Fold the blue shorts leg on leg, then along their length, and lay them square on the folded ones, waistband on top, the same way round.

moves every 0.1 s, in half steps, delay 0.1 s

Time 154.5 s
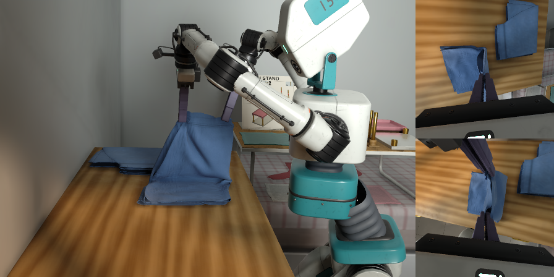C513 R516570641471593477490521597004e566512725 L483570638496597524490475596006e513523554

R509500527502508498500 L508498539500510500500 B500500523
R509500527502508500500 L506500538500508500500 B500500523
R507500527500510500500 L506500536502508500500 B500500522
R507500525500510500500 L508500535502508500500 B500500521
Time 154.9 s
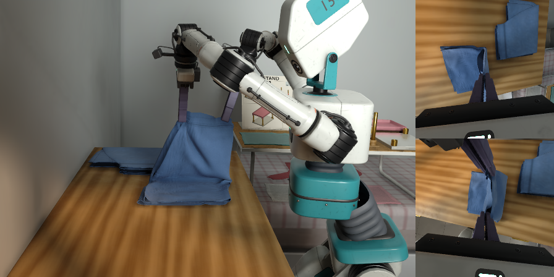C513 R516570641471593477490521597004e561514727 L483570638496597524490476597006e517524556

R509500525500508500500 L508500535500510500500e502496534 B500500521
R509500525500508500500 L506498536500508500500 B500500520
R507500523502508500500 L506498534500508502500 B500500518
R506500521502508500500e519498510 L505500530500508502500 B500500516
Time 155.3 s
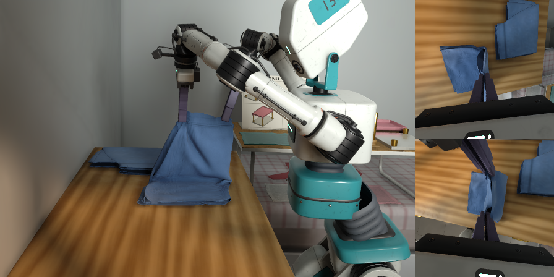C513 R516570642471593477491521597004e558515728 L483570639496597524491476597006e521524558

R506500521500508500500 L505500530500508500500 B500500515
R506500521500506500500 L507500527500506500500 B500500514
R506500517500504500500 L505500526500506500500 B500500512
R505498513500504500500 L502498522502504500500 B500500510
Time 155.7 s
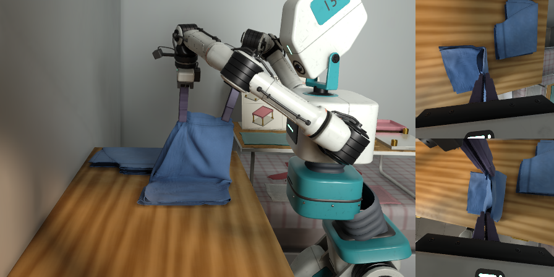C513 R516570642471593477491521597004e557516729 L483571639496597524492476597006e522524560

R505500513502506500500 L504500520502504500500 B500500508
R503500514 L504500516500504500500 B500500506
R503500510500504500500 L503500514500504500500 B500500504
R503500508 L501500512 B500500502
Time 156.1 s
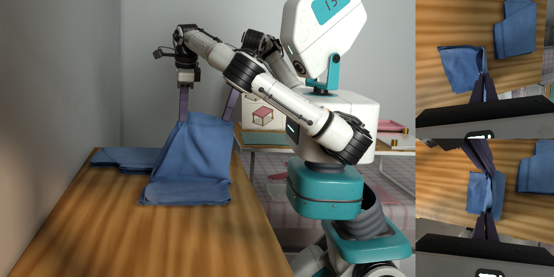C513 R516570643470593478493521598004e556517730 L484570641497597524493476597006e524525563

R501500506 L501500508500502500500
R500500504 L501498506
R500500502500502500500
L502500502
